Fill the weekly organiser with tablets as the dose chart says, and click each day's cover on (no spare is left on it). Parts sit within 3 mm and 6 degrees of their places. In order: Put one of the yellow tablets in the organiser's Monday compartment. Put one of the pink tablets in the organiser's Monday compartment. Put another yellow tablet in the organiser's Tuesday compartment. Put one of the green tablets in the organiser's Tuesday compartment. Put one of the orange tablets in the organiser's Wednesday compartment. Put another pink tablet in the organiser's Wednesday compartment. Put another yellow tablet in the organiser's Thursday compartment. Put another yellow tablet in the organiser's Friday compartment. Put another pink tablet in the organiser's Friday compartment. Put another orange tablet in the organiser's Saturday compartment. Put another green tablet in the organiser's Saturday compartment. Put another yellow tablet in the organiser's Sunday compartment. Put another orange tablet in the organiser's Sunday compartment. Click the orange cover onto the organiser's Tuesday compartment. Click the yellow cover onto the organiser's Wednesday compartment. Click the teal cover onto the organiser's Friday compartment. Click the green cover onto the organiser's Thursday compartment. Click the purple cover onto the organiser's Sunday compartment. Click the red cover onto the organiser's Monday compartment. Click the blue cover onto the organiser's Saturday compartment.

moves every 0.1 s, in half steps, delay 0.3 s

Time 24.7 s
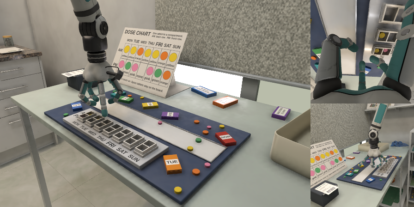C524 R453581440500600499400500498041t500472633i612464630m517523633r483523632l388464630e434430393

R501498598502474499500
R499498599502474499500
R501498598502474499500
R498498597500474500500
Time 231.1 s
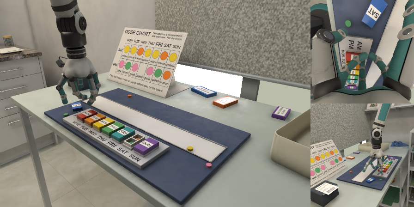C524 R437578437502600500600498490063t500435647i612463630m516521646r485521647l507502633e424424392

R476500522501576502500
R477500524501574502500
R476506526502570499500
R475512524500562500500
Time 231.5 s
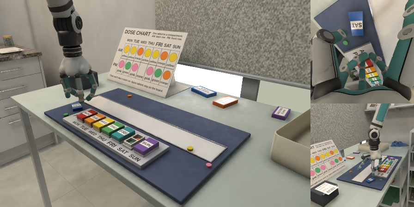C524 R431578442501600499578498437063t500435647i612463630m516521646r485521647l507502633e421426394

R481522518500536500500
R490526508500512500500
R496516501
hold
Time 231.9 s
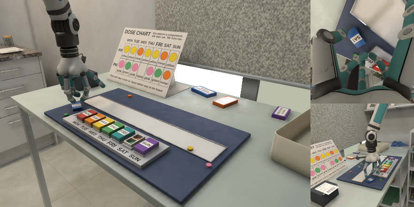C524 R427581448501600498544498410063t500435647i612463630m516521646r485521647l507502633e418431398

R499498498
hold
hold
hold
R499512496
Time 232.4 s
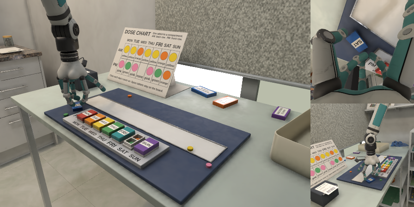C524 R426584449501600498544498410063t500435647i612463630m516521646r485521647l507502633e418433399

R499526496
R499528498
R499520498502500499500
R499510496
hold
